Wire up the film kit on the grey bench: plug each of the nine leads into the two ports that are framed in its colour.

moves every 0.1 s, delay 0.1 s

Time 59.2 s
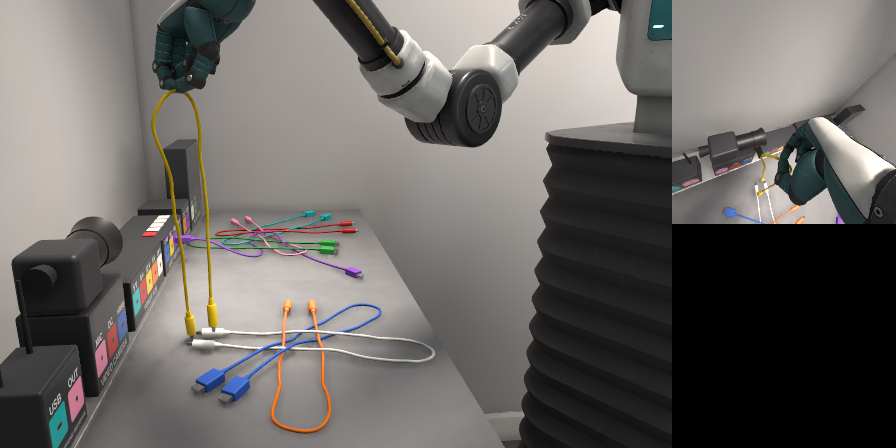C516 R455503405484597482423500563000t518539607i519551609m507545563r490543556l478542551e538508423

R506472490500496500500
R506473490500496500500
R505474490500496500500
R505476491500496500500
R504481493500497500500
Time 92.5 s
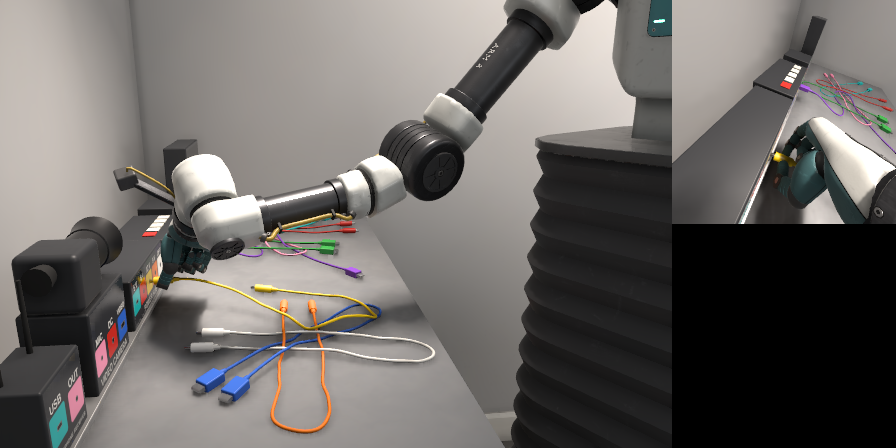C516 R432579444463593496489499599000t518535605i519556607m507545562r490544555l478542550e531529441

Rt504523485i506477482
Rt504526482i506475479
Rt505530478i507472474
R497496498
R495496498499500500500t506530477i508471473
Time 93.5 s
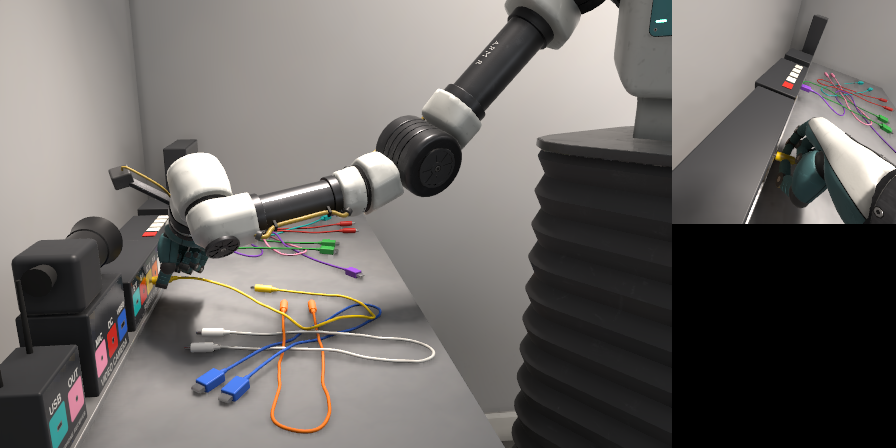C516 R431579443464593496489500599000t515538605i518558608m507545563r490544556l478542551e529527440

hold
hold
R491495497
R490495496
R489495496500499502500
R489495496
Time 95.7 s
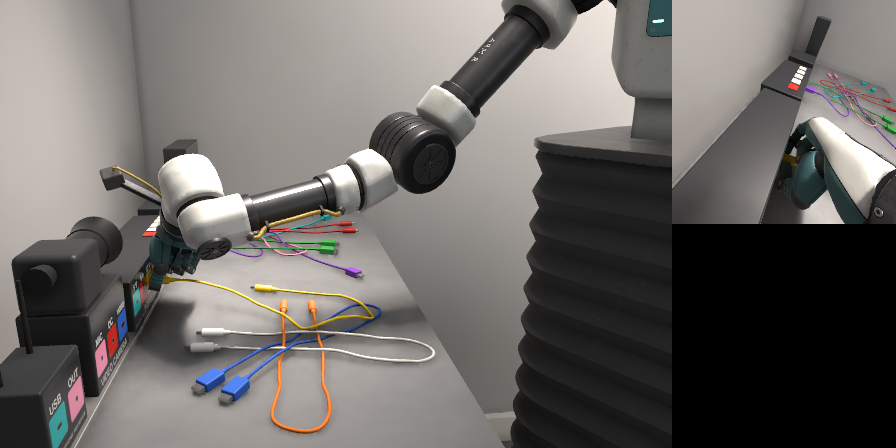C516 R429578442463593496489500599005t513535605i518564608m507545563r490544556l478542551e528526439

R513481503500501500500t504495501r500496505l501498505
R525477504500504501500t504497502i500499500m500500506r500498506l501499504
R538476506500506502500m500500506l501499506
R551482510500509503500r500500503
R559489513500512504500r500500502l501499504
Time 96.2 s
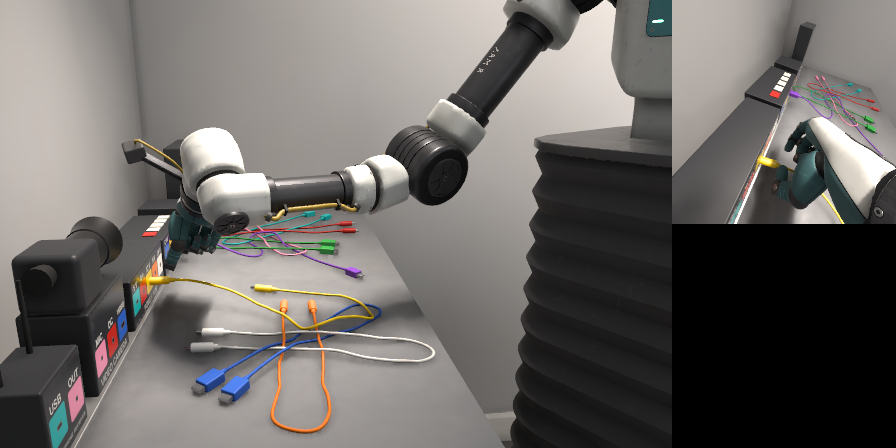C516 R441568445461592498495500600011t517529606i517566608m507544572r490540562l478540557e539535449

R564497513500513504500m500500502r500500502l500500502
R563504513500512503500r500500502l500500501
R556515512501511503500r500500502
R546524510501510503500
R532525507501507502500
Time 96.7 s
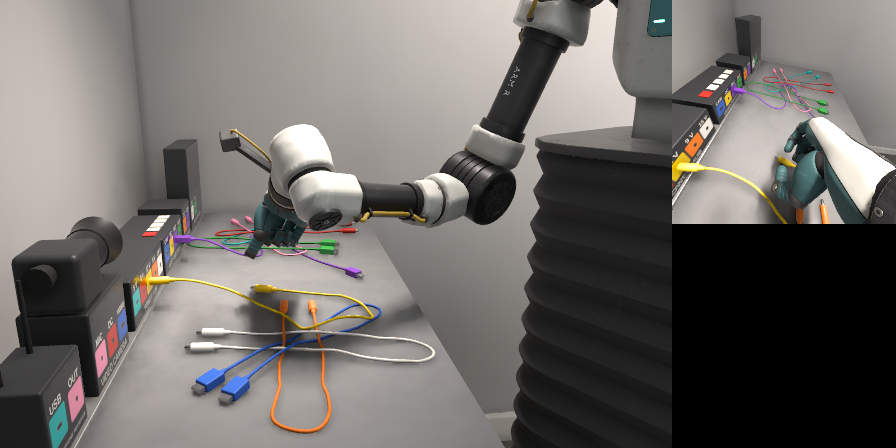C516 R472571453455589507516500599011t517529607i517566608m507544574r490540566l478539559e562544459

R518520503500504501500
R508511501
hold
R501499499
hold
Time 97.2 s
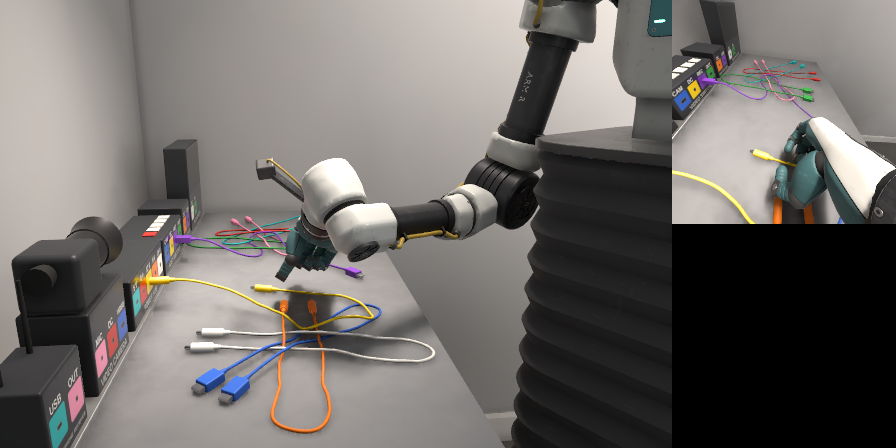C516 R479578454454588510521501598011t517529607i517566608m507544574r490540566l479539559e566545459

hold
hold
R495502502t500498500i500501500
R489506506
R482511509501500500500
R479515511i500501500
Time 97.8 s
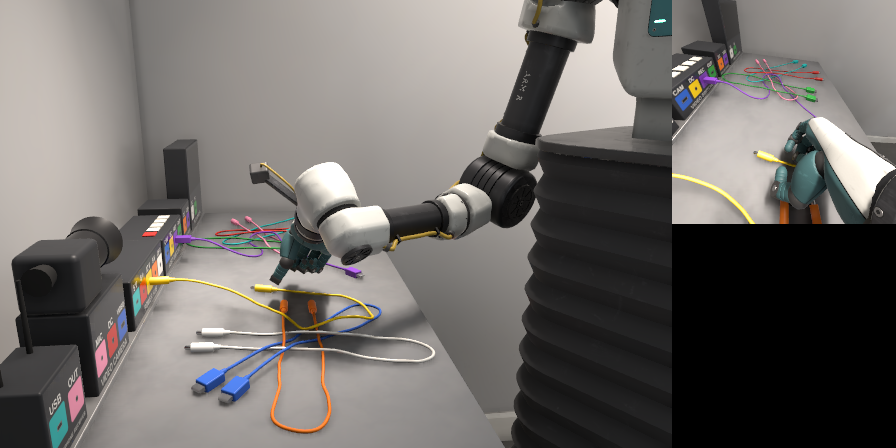C516 R474582457454588510521500598013t517527607i517567608m507544575r490540566l479539559e563544460

R484516509
R492515504
R498510501
R500506500t501505500i501495500
hold
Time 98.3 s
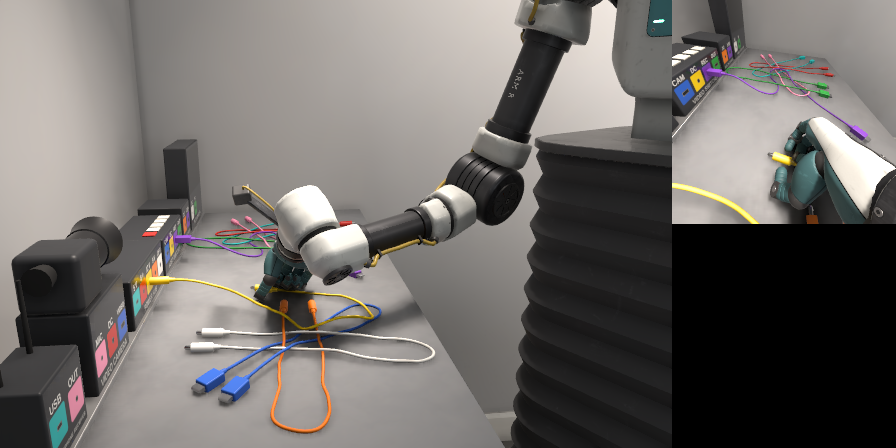C516 R469589459454588510521500598013t517527606i517567608m507544575r490540566l479539559e559543460

Ri500495500
Ri500495500
Ri500495500
Rt499501500i500495500
Rt499503500i500495500
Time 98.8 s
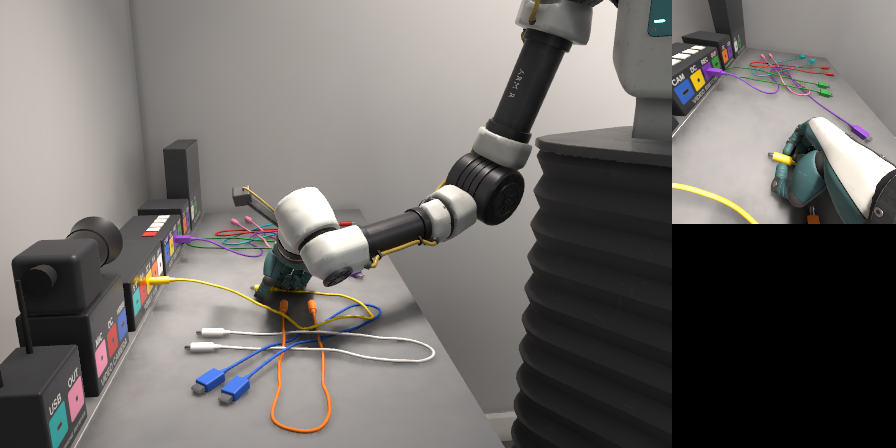C516 R469589459454588510521500598004t518532606i518559608m507544575r490540566l479539559e559543460

Rt499504500i500495500
Rt499501500i500499500
Rt501512494i502489493m500500498r500500499l500500499
Rt503523484i505479483m500500497r500500497l501500497
Rt504531476i507473475m500500497
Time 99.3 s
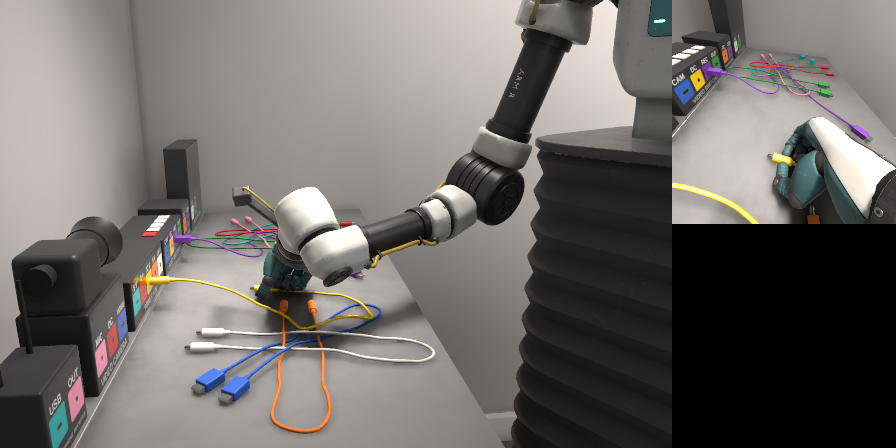C516 R469589459454588510521500598000t518535606i519556607m507544572r490540564l479539558e559543460

Rt504531475i507472475m500500497r500500497
Rm500500497r500500497l501500498
Rm500500497l500500498
R501498500m500500497r500500497l500500498
R501495500i508470474m500500497r500500497l500500498
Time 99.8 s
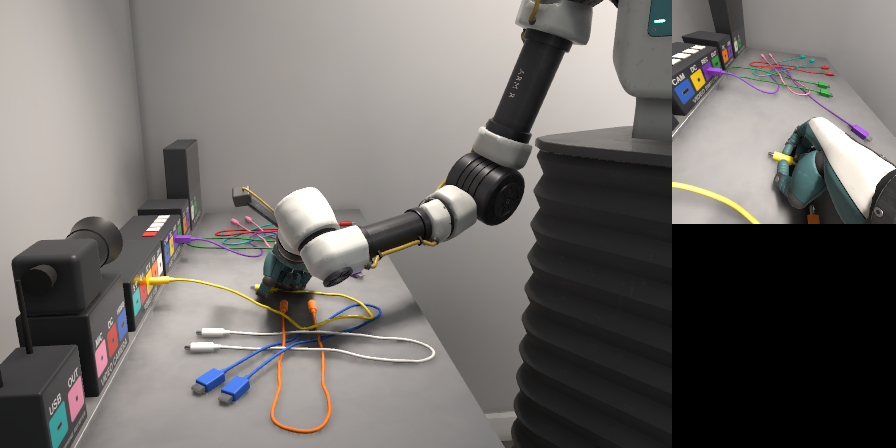C516 R469589459454588510521500598000t518537606i518558608m507544568r490540561l479539555e559543460

R501488500t504527477i507471475m500500497l500501498
R501482499t503524481i506473479m500500497r500501497l500501498
R501479499t503521485i506476483m500500497l500501498
R501478499t502517489i505480487m500500497r500501497l500501498
R501483499t501513492i503483490m500500497l500501498
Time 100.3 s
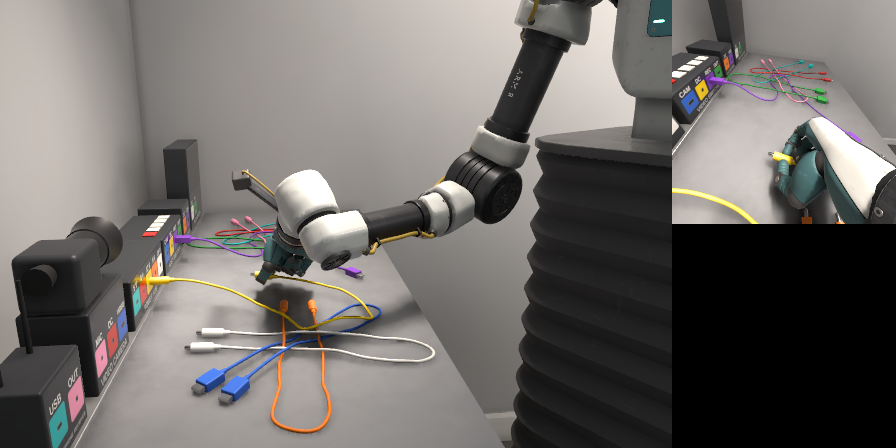C516 R470581459454588510521500598000t518536606i518557608m507544564r490541557l478541552e559543462

R500489499t501514491m500501498r499501499
hold
R500497500
Rm500501501r500502500l500501500
hold
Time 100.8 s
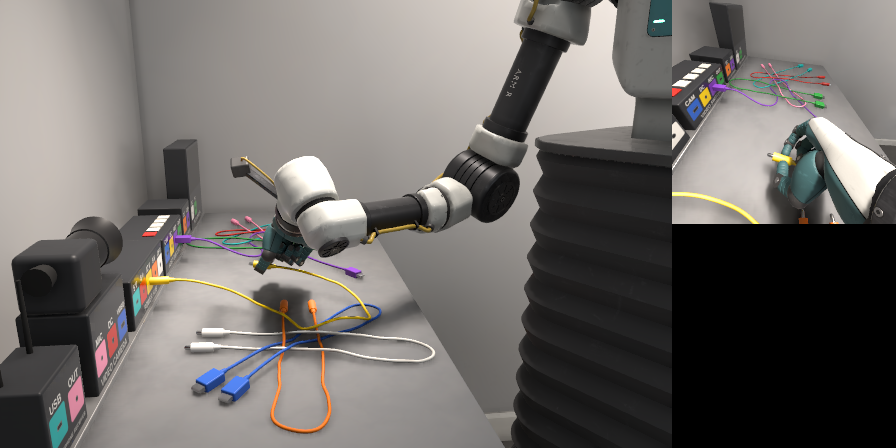C516 R469578459454588510521500598000t518535606i520556608m507545562r490542556l478542550e558543462

hold
hold
R501499499
hold
R501499499
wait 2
R497490503500499499500
R493482508500498499500
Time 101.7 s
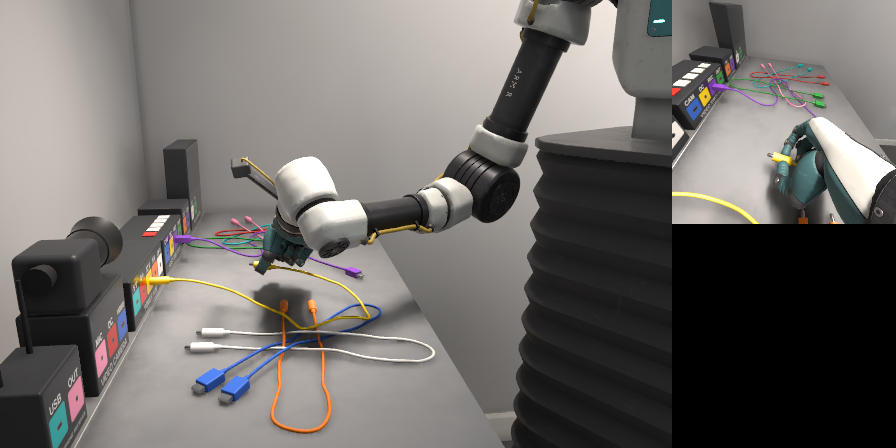C516 R469577460455589510521500598001t518535606i520556608m507545563r490543556l478542550e558542463

R484475517501496498500
R476473526502494497500
R468478535503493497500
R463489540503492496500
R461500542503491496500t503517489i503483488
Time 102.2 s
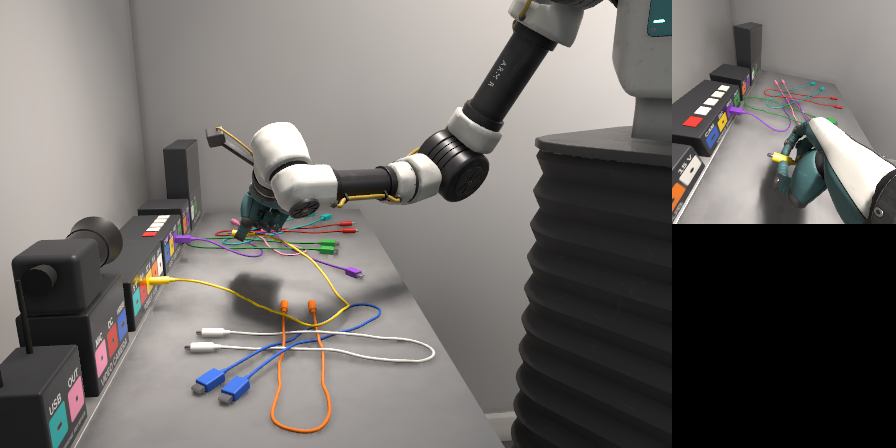C516 R455568475459591509510495599001t518535606i520556608m507545563r490543556l478542550e546534477

R462509540503491497500t503520487i503480486
R466519531503493498500t504523484i505478483
R472524520502496499500t504526481i506476480
R480521510501497499500t504528478i507474477
R488513502t505531475i508472474
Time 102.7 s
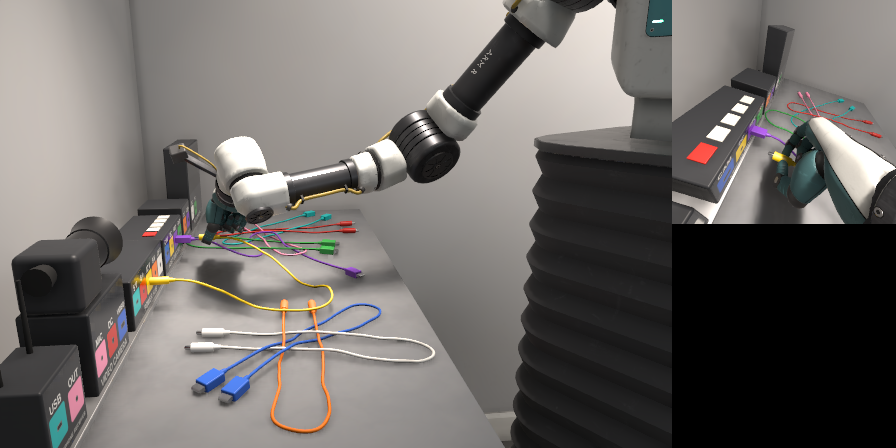C516 R438577490462592507499491600000t519536606i519556608m507545563r490543556l478542550e536528475

R495506499
Rt504529477i508471475
Rt503525481i507473479m500500499r500501499
Rt502521485i506476483m500501497r500501498l500501498
R500498499500499500500t501518488i505479486
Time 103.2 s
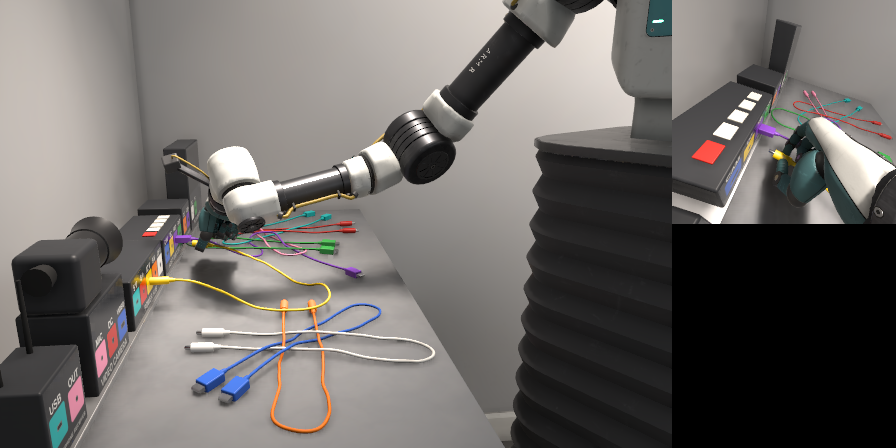C516 R436579490462592507498491600000t520537606i518557608m507546562r490544555l478543550e535528473

R494498498500495496500t501514491i504482489m500500499l500500499
R489498498500491492500m500499501r499500501l500499501
R488497498500492493500
R491498498
R494498498
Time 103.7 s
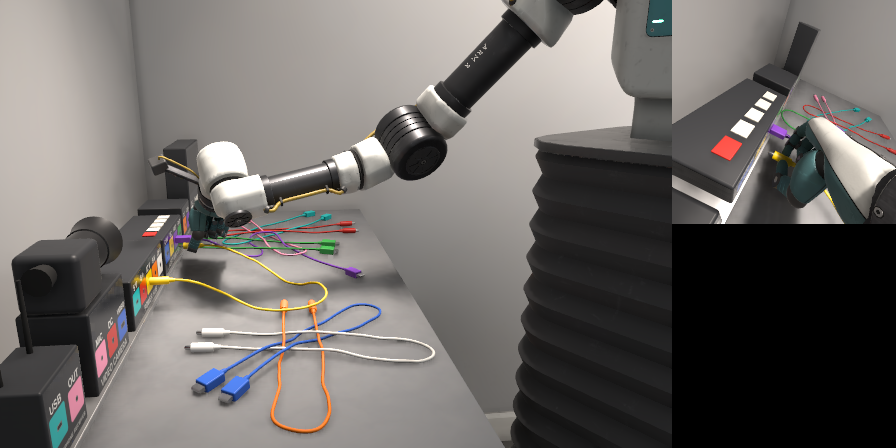C516 R431579489470595504487492599000t519536606i519556608m507545561r489544555l477542550e530526469

R495498499
R496497499t501516491m500500501l501500501
R496498499
R496498499
R497498499t501518490i504482488
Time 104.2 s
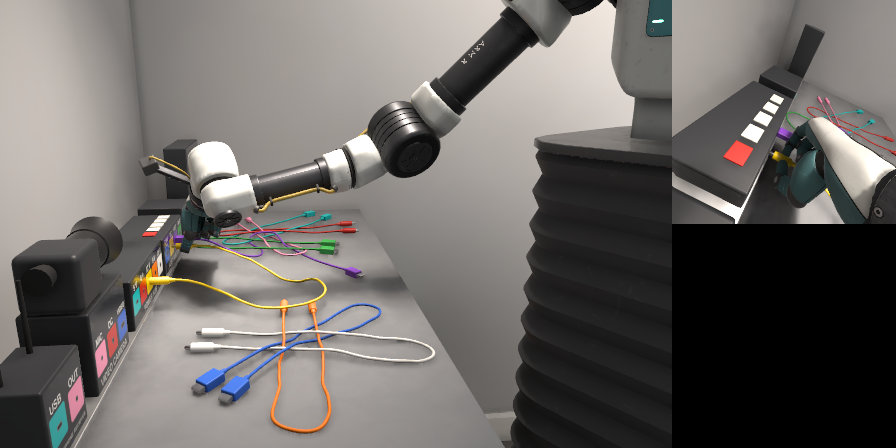C516 R429579489470595504488492599000t519536606i519556608m507545562r489544555l478542551e527524466

R498498498t502521487i505479485
Rt502524484i506477482
Rt503526481i507475479
Rt503529478i507473476
Rt504531475i508471472
R497497497
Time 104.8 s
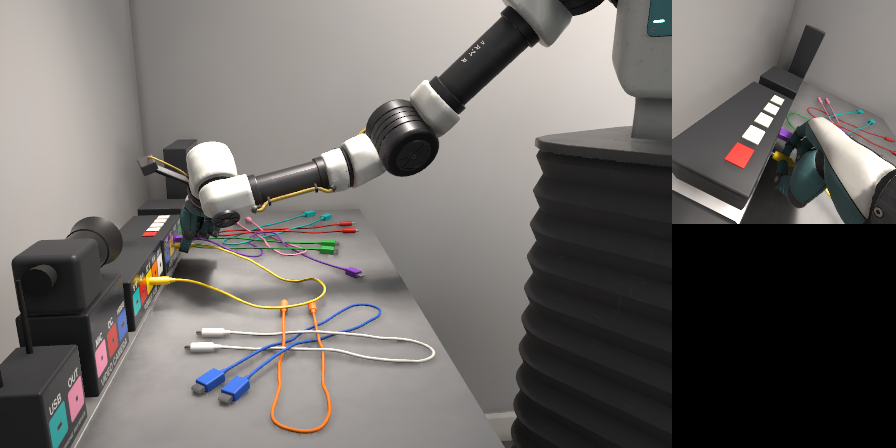C516 R428579489470595504488492599000t519537606i518556608m507545562r489544555l478542551e527524466

R495497497500499501500i508470472
R494496497t504528476
R493496497
R492496497500499500500
R491496496
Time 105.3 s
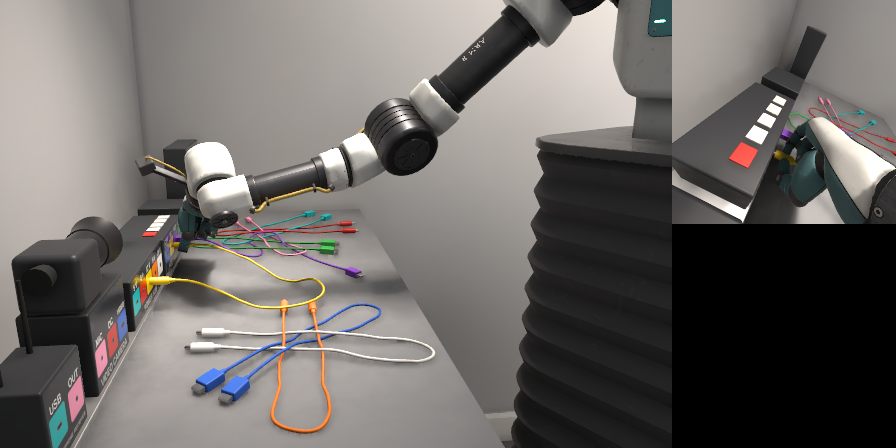C516 R427579489470595504487491599000t517539605i518559608m507545562r489544555l478542551e525523463

hold
hold
R498497498500500501500t504522484i506473480
R501498499500500500500t501508495i502489495
R501498499t500499500i500501500
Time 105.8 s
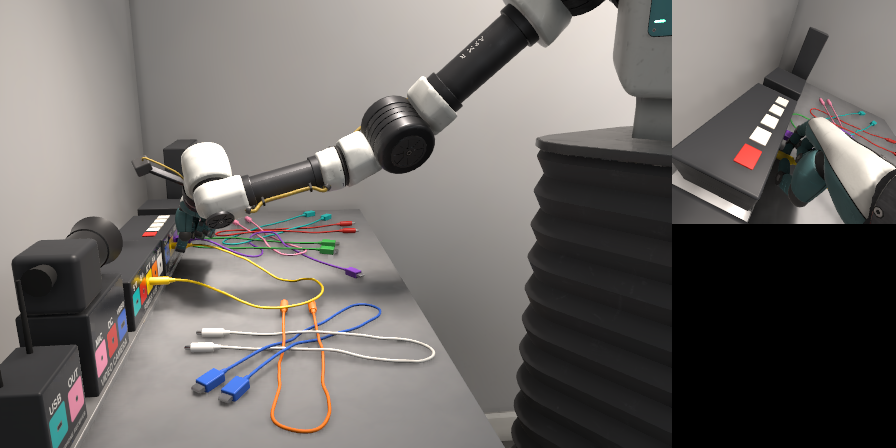C516 R426579489469595505488491599000t517539605i518559608m507545562r489544555l478542551e525522463

Rt500497500i500503500
R501497499t500496500i500505500
R502494499i500502500m500499503r500499502l500499501
R505488500t500491500i499508499m500499505r500498504l501498503
R509482498500499500500t500489502i499508499m500499506r501497506l501498505
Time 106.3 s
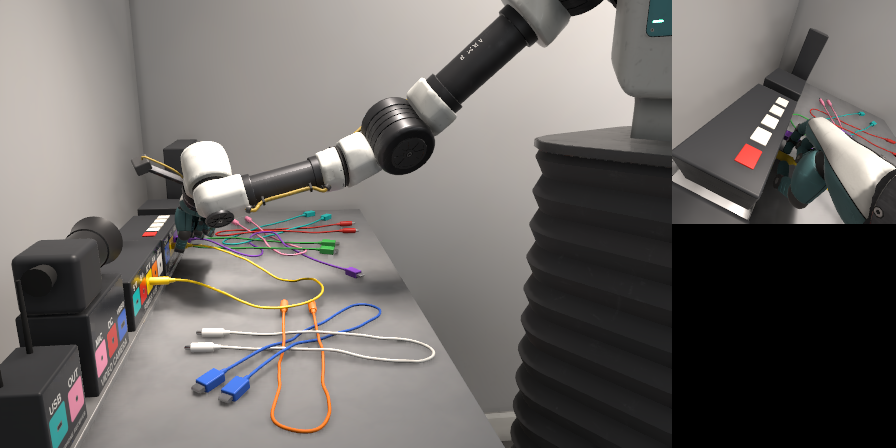C516 R426578488470595504487491599005t517534606i518563608m507545564r489543556l478542551e526523465

R513477491500496501500i499506499m500500506r500499503l501499503
R518476481499493502500t500496500i500502500m499500506r501498504l501498503
R523479468498488503500m499499505r500498503l501498503
R527485457497484503500m500499504r500498503
R529492450497481503500r500500502
